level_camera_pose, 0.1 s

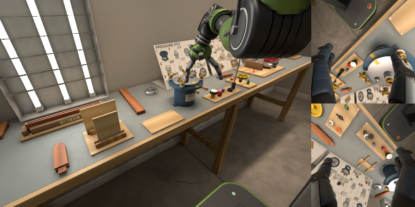R 447 186 903, 0 100 0, -15 0 -99, 126, tips 0 -80 142, 12 79 144, -12 79 144. L 204 248 648, 20 98 -6, -94 21 29, 126, tips 0 74 145, 12 -74 147, -12 -74 147. Base. Camera 428, -2 50 87, 100 4 0
R612546476500600500485500401126t500500500i500500500m500500500 L551562412520598494406521529126t500500500i500500500m500500500 B500500500

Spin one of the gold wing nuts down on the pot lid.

Rt500499500 L546562409520598494406521528126t500499500i500500499m500501501
